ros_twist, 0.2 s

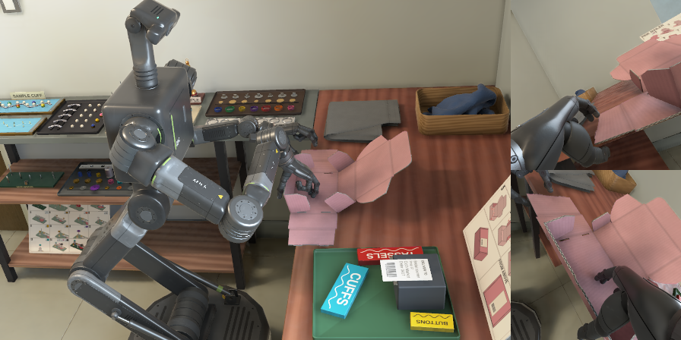R 392 45 29, -18 -11 -98, 88 43 -21, 91, tips 16 -4 125, 24 101 125, 6 104 125, -10 40 66, -21 39 59. L 401 348 13, 64 -12 -76, -76 -13 -63, 56, tips 15 -11 125, 23 -82 125, 6 -82 125, -10 -40 66, -21 -39 60. Base. Camera 616 -1488 1083, -18 83 -52, 98 16 -10

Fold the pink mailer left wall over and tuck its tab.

right_twist: {linear: {x: 0.002, y: 0.001, z: -0.001}, angular: {x: 0.00, y: 0.00, z: 0.00}}
right_gripper: {position: 0.095}
right_thumb: {thumb_x: 0.000, thumb_y: 0.000, thumb_z: 0.000}
right_index: {index_x: 0.000, index_y: 0.000, index_z: 0.000}
right_middle: {middle_x: 0.004, middle_y: -0.006, middle_z: -0.004}
right_ring: {ring_x: 0.000, ring_y: 0.000, ring_z: 0.000}
right_little: {little_x: 0.000, little_y: 0.000, little_z: 0.000}
left_twist: {linear: {x: 0.066, y: 0.005, z: 0.075}, angular: {x: -0.18, y: -0.04, z: 0.09}}
left_gripper: {position: 0.056}
left_thumb: {thumb_x: 0.000, thumb_y: 0.000, thumb_z: 0.000}
left_index: {index_x: 0.000, index_y: 0.000, index_z: 0.000}
left_middle: {middle_x: 0.000, middle_y: 0.000, middle_z: 0.000}
left_ring: {ring_x: 0.000, ring_y: 0.000, ring_z: 0.000}
left_little: {little_x: 0.000, little_y: 0.000, little_z: 0.000}
cmd_vel: {linear: {x: 0.000, y: 0.000}, angular: {z: 0.00}}
